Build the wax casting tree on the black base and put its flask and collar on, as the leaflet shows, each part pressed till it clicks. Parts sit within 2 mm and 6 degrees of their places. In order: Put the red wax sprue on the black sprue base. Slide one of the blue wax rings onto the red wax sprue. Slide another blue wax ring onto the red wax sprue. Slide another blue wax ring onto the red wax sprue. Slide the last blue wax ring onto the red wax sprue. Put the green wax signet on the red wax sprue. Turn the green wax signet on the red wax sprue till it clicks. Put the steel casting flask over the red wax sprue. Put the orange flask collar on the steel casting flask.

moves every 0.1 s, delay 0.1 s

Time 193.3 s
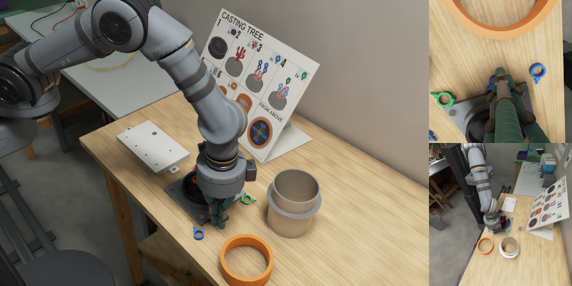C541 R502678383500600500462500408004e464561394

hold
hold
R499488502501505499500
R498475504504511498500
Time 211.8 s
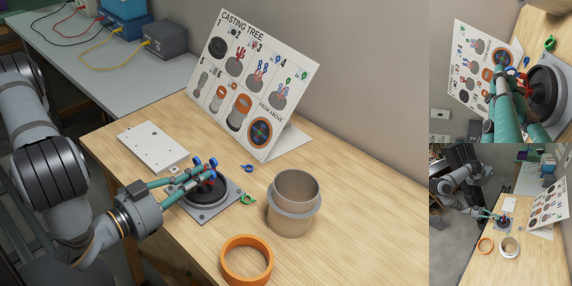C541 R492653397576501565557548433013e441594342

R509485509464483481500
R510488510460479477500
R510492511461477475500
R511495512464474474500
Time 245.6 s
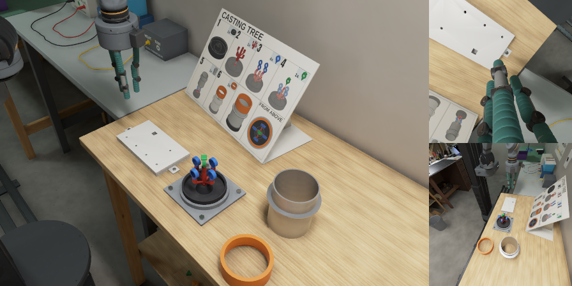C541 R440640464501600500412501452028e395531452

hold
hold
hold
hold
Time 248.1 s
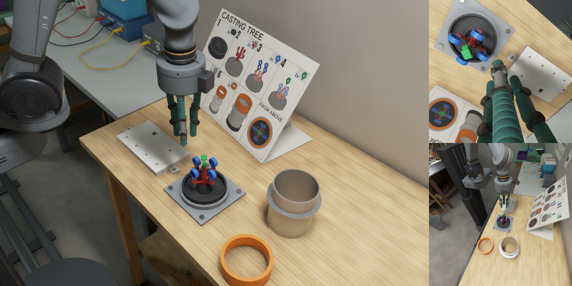C541 R483641416500600500412500452028e436531407

B500466500
B500477500
B501488500
hold
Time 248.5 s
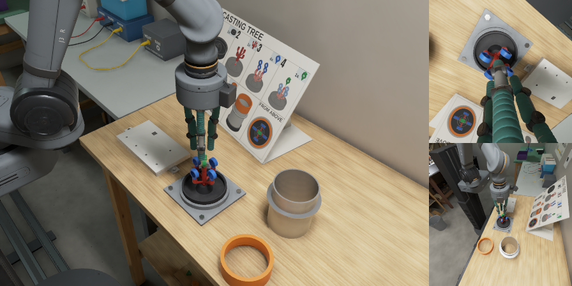C541 R492641406500600500412500452028e447531395

hold
hold
hold
hold
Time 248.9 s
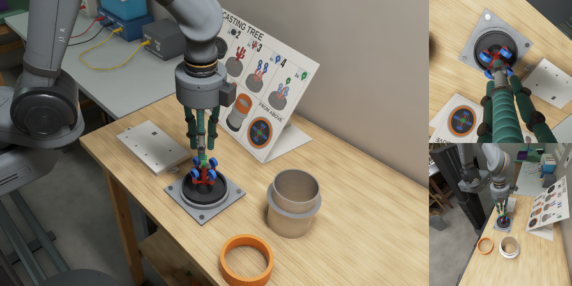C541 R492640406500600500412500452028e447531395

hold
hold
R501505499500497500500
R502511498500495500500
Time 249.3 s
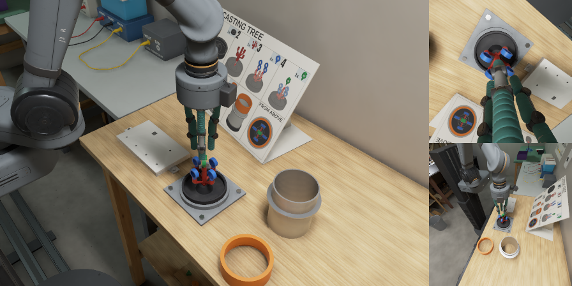C541 R492641406500600500412500452028e447531394

R502513498500496500500
R501513499500498500500
R500511500500499500500
R500509500
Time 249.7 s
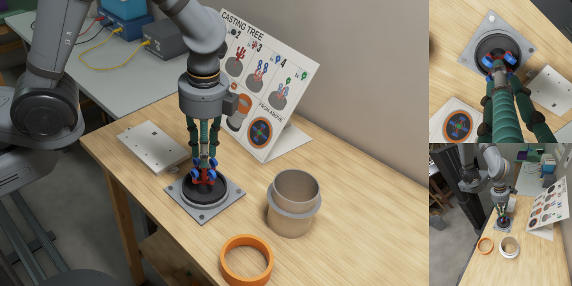C541 R493646406500600500415500447028e451532395

R500505500
hold
hold
R500499500500500500472
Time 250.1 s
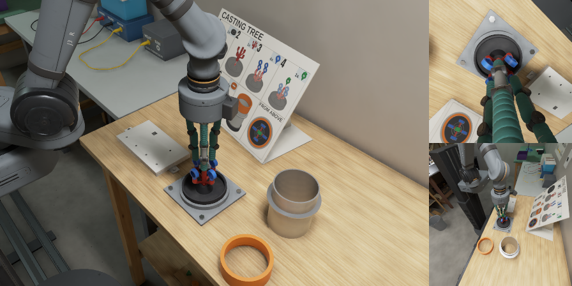C541 R493648406500600500415500447028e453533395

hold
hold
hold
hold
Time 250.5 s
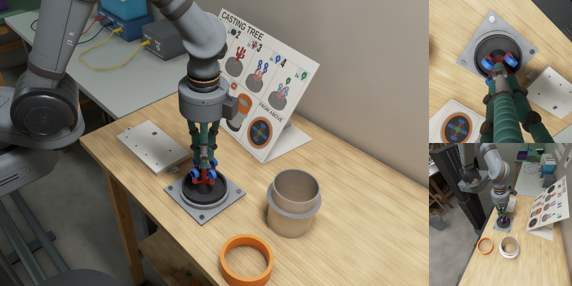C541 R493648406500600500415500447018e453533395

hold
hold
hold
hold
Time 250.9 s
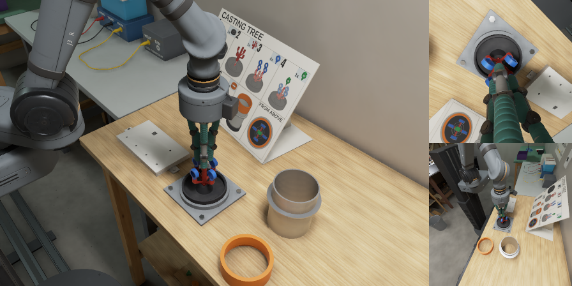C541 R493648406500600500415500447016e453533395

hold
hold
hold
R500501501
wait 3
R501500500500488500500
R502500500500475500500
R502500501500471500500
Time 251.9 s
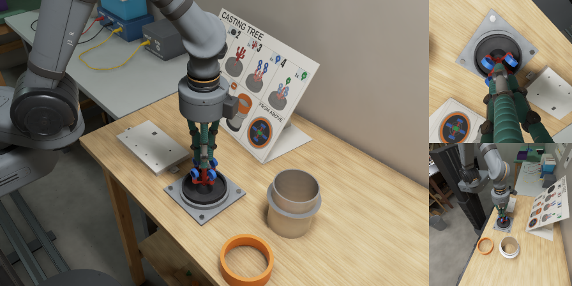C541 R493648406500600500416500445016e453533395

R502500501501471500500
R502500501501470500500
R502501501500473500500
R501504501500483500500
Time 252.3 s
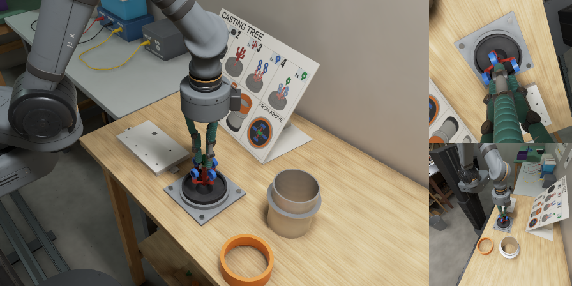C541 R494648406500600500453500412016e453534395

R500508500
R500511500
R500514500
R500514500
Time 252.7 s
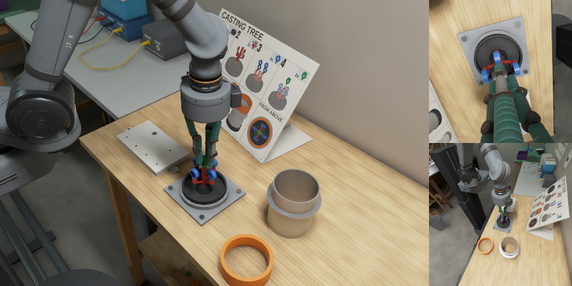C541 R494649406501600500467500406016e454534395

R500513500
R500507500
R500501500
R500498500
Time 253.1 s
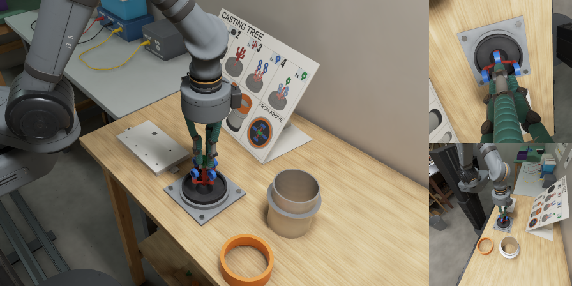C541 R494649406500600501467501406016e454534395

R499496500
R499496500
hold
hold
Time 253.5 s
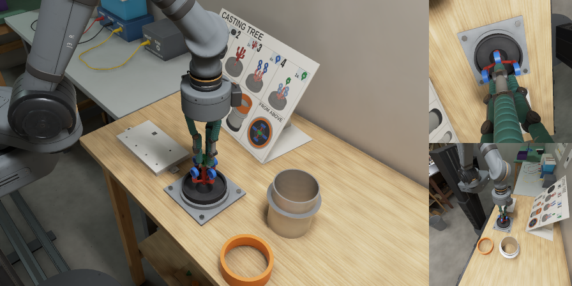C541 R494648406500600500466500406016e453534395

hold
R500501500500500500510
R500503499
hold
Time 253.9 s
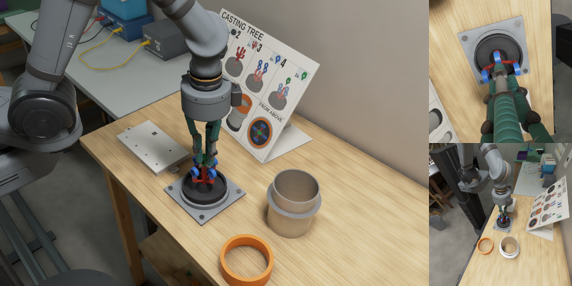C541 R494648407500600500466500406016e453534395

R500501500
hold
hold
R500495500
R500490500
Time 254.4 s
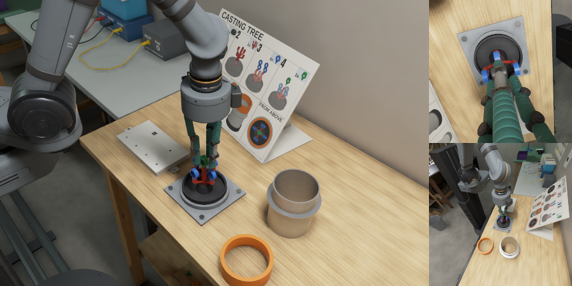C541 R494649406500600500466500406026e454534395

R500487500
R501488499500500500540
R510489496500500496540
R521490492500500491540
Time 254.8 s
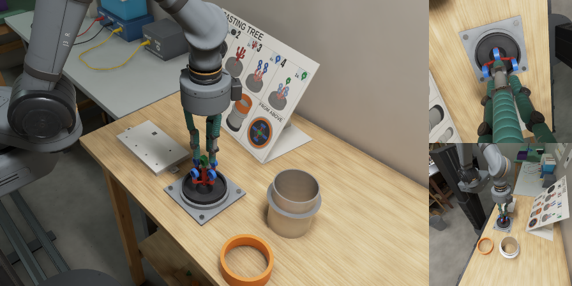C541 R494644406501600500466500406027e451532394

R533493486499500487540
R544495482499500485540
R551498480500500487540
R552500479500500492540
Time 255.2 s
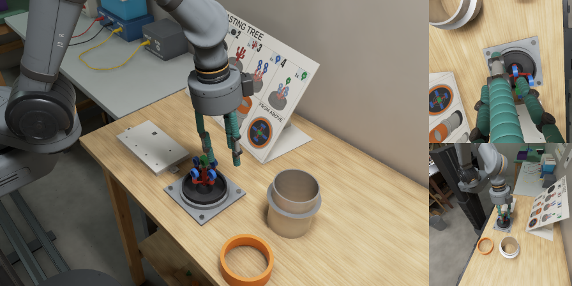C541 R508640401518598499467506406057e450532391

R548502479500500499540
R543503482500500504540
R536504485500500507540
R530504488500500508535
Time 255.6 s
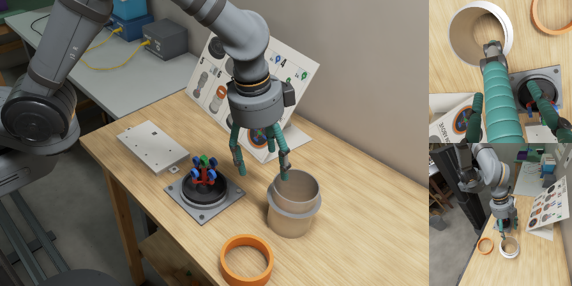C541 R529640392520598500467507406093e463539388

R524504490500500509500
R521505491500500508500
R517506493500500507500
R513507494500500506500
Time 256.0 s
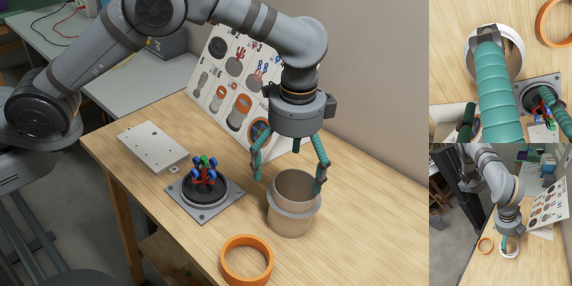C541 R540642388506600500466502406128e479553387

R508505497500500503500
R503503499
hold
hold
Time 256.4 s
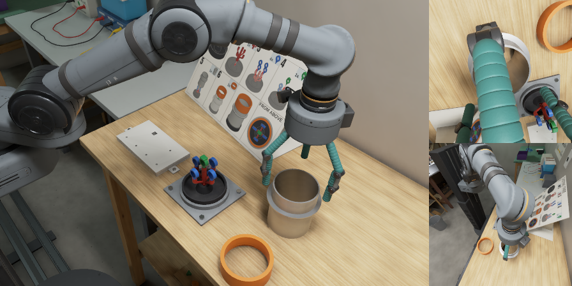C541 R543644386500600500466500406128e485561387

hold
R501500500
R501501500
R500508500
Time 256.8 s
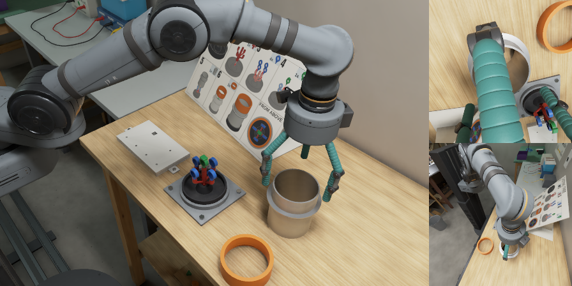C541 R543644386500600500466500406128e485561387

R500516501
R500520501499500501500
R500519501
R500515500
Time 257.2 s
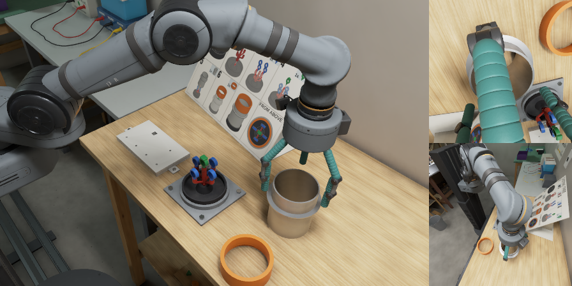C541 R543649386500600500466500406128e486563388

R499511500
R500505500
hold
hold
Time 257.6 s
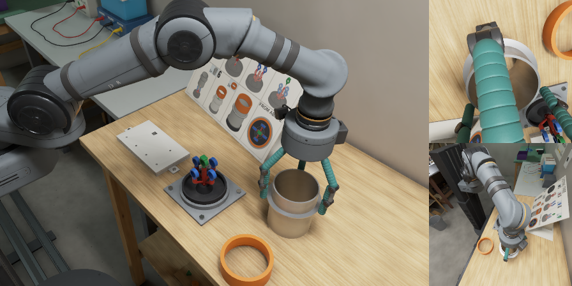C541 R543655386499600499466499406128e487565388

R500500500500500500460
R500500500500500500460
R500500500500500500460
R500500500500500500460
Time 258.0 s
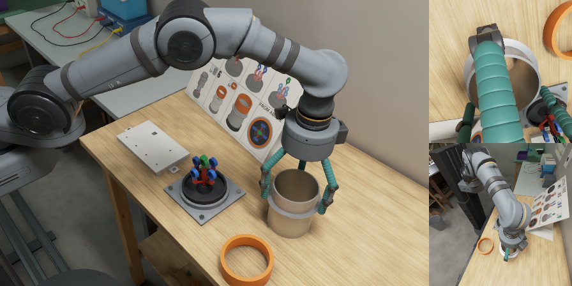C541 R543655386499600499466499406121e487565388

R500500500500500500460
R500500500500500500460
R500500500500500499460
R500500500500500499460
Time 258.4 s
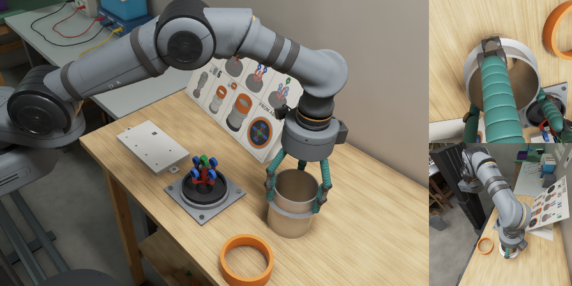C541 R543655386499600499466499406099e487565388

R501500500500500500490
R501500500500500500490
R500500500500500500490
hold
